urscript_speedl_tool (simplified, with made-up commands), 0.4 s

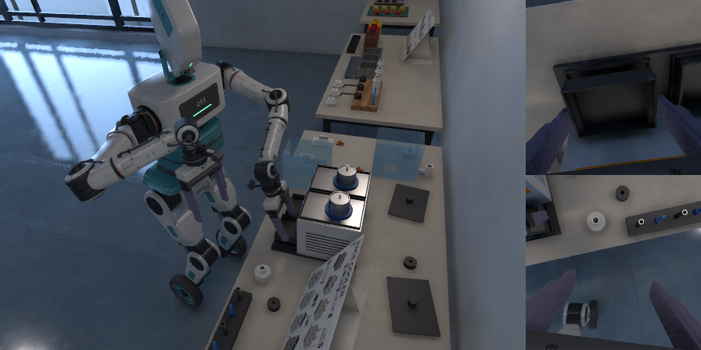R -203 773 803, 11 99 -10, -63 0 -77, 100. L 32 1025 946, 30 95 -10, 32 0 95, 109. Base. Camera 1809, -4 63 77, 100 6 0

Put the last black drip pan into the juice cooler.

right: speedl(in_tool([0.000, 0.000, 0.000, 0.00, 0.00, 0.00]), a=5)
right: rq_move(57)
left: speedl(in_tool([0.001, -0.002, 0.006, 0.00, 0.00, 0.00]), a=5)
left: rq_move(58)
set_base([0.000, 0.000, 0.000])
